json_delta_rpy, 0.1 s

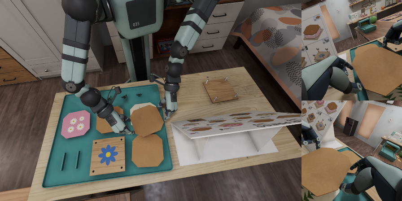R 565 -236 68, 0 47 -88, 100 0 0, 30, tips 13 10 104, 13 68 105, 5 37 63, -9 34 55. L 565 -90 68, 0 -47 -88, -100 0 0, 29, tips 11 -10 104, 12 -68 105, 5 -36 61, -9 -34 55. Base. Camera 799 -214 619, -49 17 -85, 38 92 -4

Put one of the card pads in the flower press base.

{"left": {"grip": 0.35}}
